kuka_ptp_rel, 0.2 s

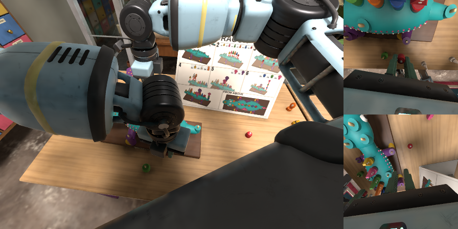R joints 131 24 -97 87 100 -88 6, 551 -101 158, 0 0 -100, 84 -55 0, 18. L joints 137 -1 -105 109 -78 71 64, 341 -72 104, 0 0 -100, -67 -74 0, 19. Torso joints 365. Base. Camera 197 -29 478, 56 -24 -80, -39 -92 0

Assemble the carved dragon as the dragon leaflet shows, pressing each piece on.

R: PTP_REL {A1 -0.02, A2 -0.14, A3 -0.01, A4 -0.17, A5 0.00, A6 -0.03, A7 -0.03}
L: PTP_REL {A1 -0.02, A2 0.12, A3 -0.02, A4 0.06, A5 -0.03, A6 -0.03, A7 -0.06}
L: GRIP(0.0)
SET_base({forward 0.6, left 6.2, turn_left -0.86})
